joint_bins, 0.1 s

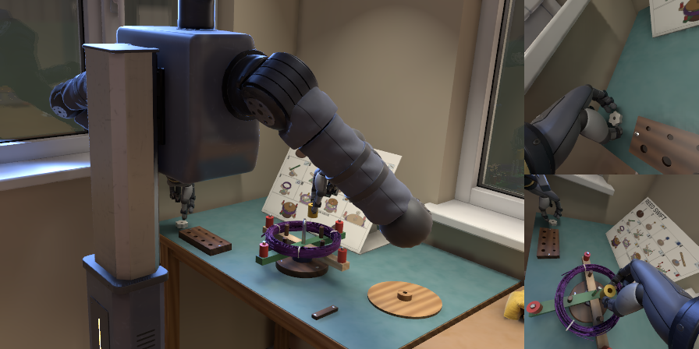R joints 37 30 -57 115 51 -68 17, 415 6 175, -17 13 -98, 62 79 -1, 10, tips 16 29 124, 15 64 125, 7 45 63, -10 42 56, -22 42 51. L joints -38 66 -12 126 -1 -69 104, 297 416 59, 0 0 -100, -70 -72 0, 36, tips 14 -21 125, 23 -73 126, 7 -72 126, -10 -40 66, -21 -39 60. Torso joints 778. Base. Camera -588 -953 658, 63 73 -28, 76 -64 4

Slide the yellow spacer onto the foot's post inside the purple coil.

128 126 127 128 126 127 130 0 128 128 128 128 128 128 128 128 128 128 128 128 128 128 128 128 128 128 128 128 128 128 98 128 128 128 128 128 128 128 128 128 128 128 128 128 128 128 128 128 128 128
